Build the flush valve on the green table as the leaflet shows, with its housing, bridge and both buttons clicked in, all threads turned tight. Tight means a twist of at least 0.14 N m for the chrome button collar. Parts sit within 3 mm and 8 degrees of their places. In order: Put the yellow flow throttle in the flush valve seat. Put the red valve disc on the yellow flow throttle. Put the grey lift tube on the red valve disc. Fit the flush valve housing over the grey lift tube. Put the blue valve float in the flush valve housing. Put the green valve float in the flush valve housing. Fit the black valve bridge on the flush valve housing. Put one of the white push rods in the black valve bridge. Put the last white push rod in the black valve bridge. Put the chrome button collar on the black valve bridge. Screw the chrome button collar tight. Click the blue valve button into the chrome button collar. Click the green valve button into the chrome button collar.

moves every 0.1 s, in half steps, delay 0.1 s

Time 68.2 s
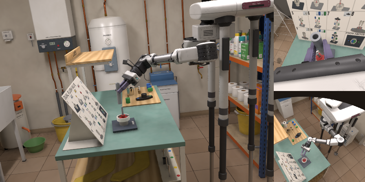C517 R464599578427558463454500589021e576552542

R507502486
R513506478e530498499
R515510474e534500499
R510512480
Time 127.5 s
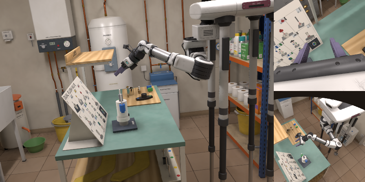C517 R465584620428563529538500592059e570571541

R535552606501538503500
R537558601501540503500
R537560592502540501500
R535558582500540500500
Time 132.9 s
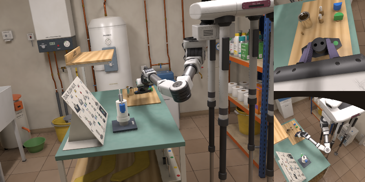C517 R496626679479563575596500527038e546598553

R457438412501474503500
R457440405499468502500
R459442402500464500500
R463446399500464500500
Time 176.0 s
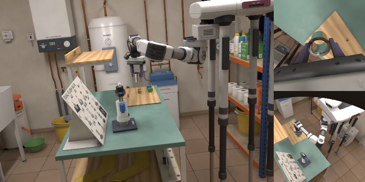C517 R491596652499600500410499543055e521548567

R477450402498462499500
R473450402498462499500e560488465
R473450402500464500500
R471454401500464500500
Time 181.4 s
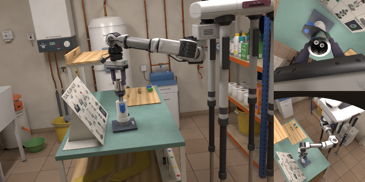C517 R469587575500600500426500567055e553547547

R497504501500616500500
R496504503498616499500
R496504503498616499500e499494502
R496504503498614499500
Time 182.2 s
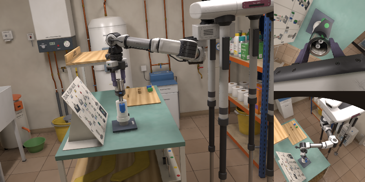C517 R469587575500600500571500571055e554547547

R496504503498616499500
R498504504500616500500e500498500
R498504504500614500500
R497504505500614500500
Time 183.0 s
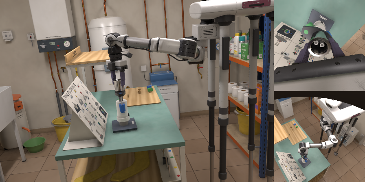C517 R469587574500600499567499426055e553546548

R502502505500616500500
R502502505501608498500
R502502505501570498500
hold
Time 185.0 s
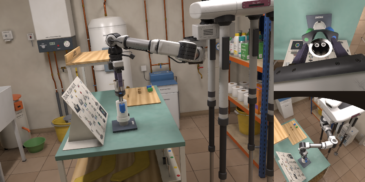C517 R469588575500600499540499408066e553548547

R500500500502386501500e505468507
R500500500500386500500
R500500500500388500500
R500500500500388500500
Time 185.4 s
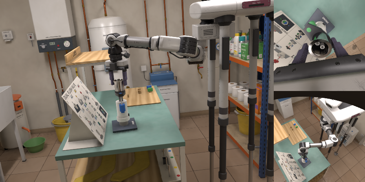C517 R469588575500600500594500466066e554543548

R500500500502388501500
R500500500500386500500
R500500500500386500500e504486504
R500500500499388502500e502498501
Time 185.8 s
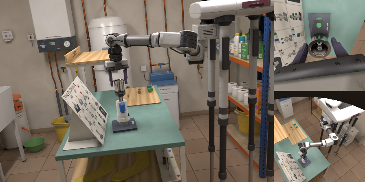C517 R469588575501600500590500544066e555537550

R500500500501388503500
R500500500502388501500e501504498
R500500500500386500500e498502499
R500502500500386500500e500498500
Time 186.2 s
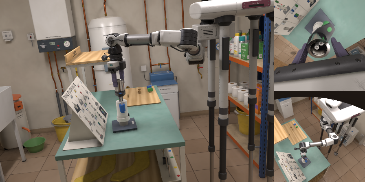C517 R469588575500600500531500595066e556536550

R500500500500388500500e500500500
R501500498500388500500
R500500500500388500500e499508497
R500498500500386500500e499506497
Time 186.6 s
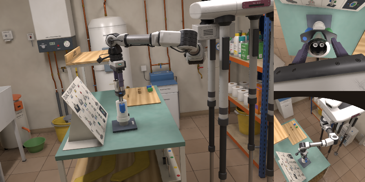C517 R469588575500600500453500588066e556536551

R500500500500386500500e500500500
R500500500499388502500e500502500
R500500500499388502500
R500500500500388500500e500500500
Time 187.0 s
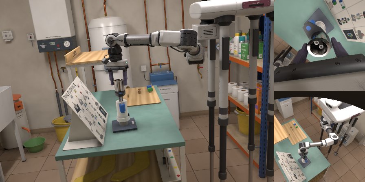C517 R469588575500600500404500527066e556537550

R500500500500386500500e498502499
R500502500502386501500
R500500500500394500500
R500498500500432500500
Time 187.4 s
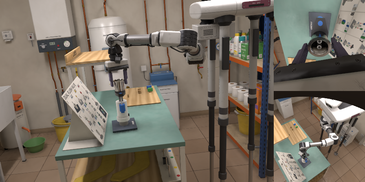C517 R469588575500600500414500449066e556536550

hold
R500502500500496500500
R501502498500500500486
R500500500
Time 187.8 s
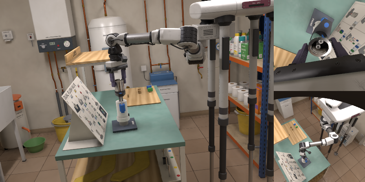C517 R469588575500600500433500426066e556533552

hold
hold
R502500501500508500500
R502500501500546500500
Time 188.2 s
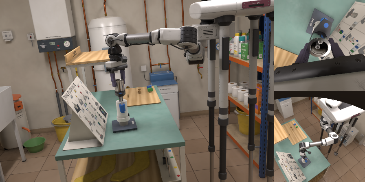C517 R468588575500600500433500426054e556533552

R502500501500586500500e496528489
R501498503500608500500
R501498503500614500500
R501498503500614500500
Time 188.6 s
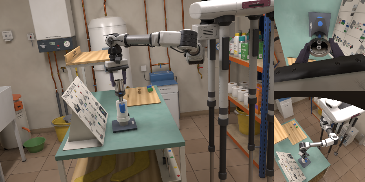C517 R469588575500600500406500467054e555538550

R499498502500614500500
R499498502500614500500e493532492
R499498502500614500500
R497498501500612500500
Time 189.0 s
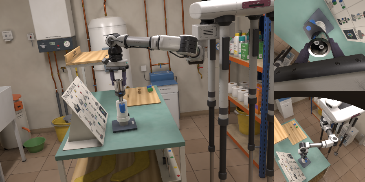C517 R469588575500600500411500546054e554544548

R497498501500612500500
R496498503500614500500e497500501
R496498503500614500500
R498498504499614502500
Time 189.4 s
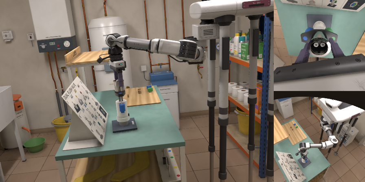C517 R469588575501600500471500596054e554547547

R496498503499614502500e499496502
R496498503500614500500e500484504
R496498503498614499500
R498498504498614499500
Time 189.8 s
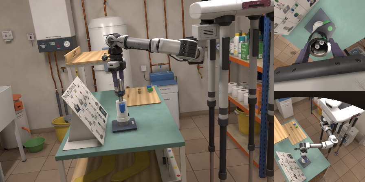C517 R469588575500600500549500587054e554547548

R498498504500614500500e499494502
R498498504500612500500
R498498504500612500500
R500498504500614500500e500498500
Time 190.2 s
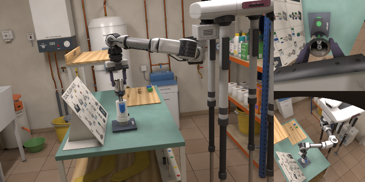C517 R469588574500600500597500525054e554547548

R500498504500614500500e504486502
R500496504500614500500
R500496504500614500500
R500496504500614500500e502494501
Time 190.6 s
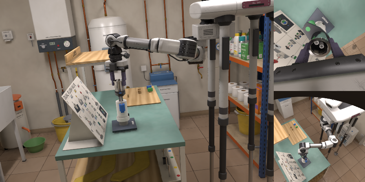C517 R469588574500600500585499447054e553547548

R502496505500614500500
R503496504500614500500
R501496503500606500500
R501496503500568500500
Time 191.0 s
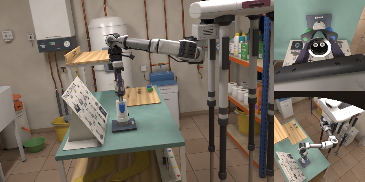C517 R469588575500600500520500402054e553548547

R503496504500528500500
hold
hold
R501496503500500500500
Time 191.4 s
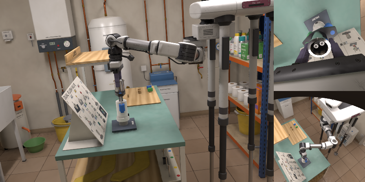C517 R469588575500600500489500401054e553550547

R501496503500500500512
hold
R501496503500500500500
hold
R500500500500492500500
R500500500500454500500e503482504
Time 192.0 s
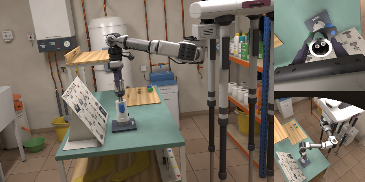C517 R469588575500600500488500401066e553550547

R500500500500414500500
R500500500500392500500
R500500500502386501500
R501500498502386501500
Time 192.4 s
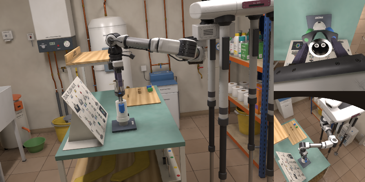C517 R469588575500600500538500407066e553546548

R500500500500386500500
R500500500500388500500
R500500500500388500500e506466510
R503502499502386501500
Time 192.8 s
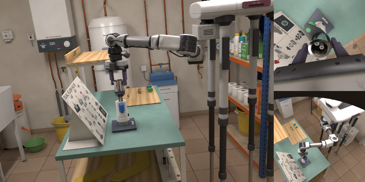C517 R469588575500600500593500464066e554541549

R500500500499386502500
R500498500500386500500e500498500
R500500500500386500500
R500502500502386501500e501506498
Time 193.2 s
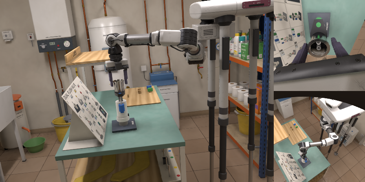C517 R469588575500600499591500542066e555536550

R500500500499386502500e501504498
R500498500500386500500
R500498500500388500500e500500500
R500500500500388500500
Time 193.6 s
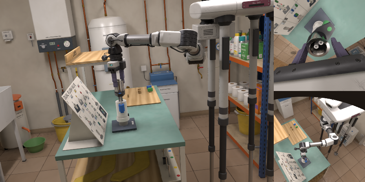C517 R469588575500600500531500595066e556536550

R500502500499386502500e499508497
R500500500499386502500e500510496
R500500500502386501500
R500500500502386501500e500500500
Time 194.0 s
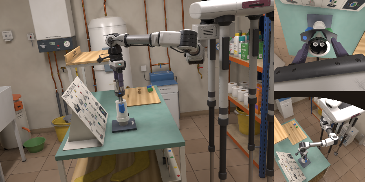C517 R469588575500600500453501588066e555537550

R500500500500386500500e500500500
R500500500500388500500e499496502
R498498499500386500500e500500500
R500500500500386500500
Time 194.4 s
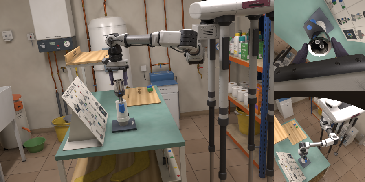C517 R469588575500600500404500527066e556536550

R500502500500386500500e500500500
R500500500500386500500e501504498
R500500500500394500500
R500500500500432500500
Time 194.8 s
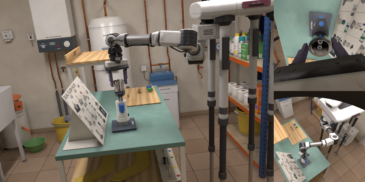C517 R469588575500600500414500448066e556537550

hold
R500500500500496500500
R500500500500500500486
hold
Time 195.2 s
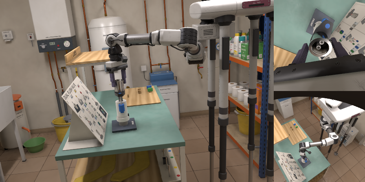C517 R469588575500600500434500425066e556535551

hold
hold
R501500503500508500500
R502500501500546500500
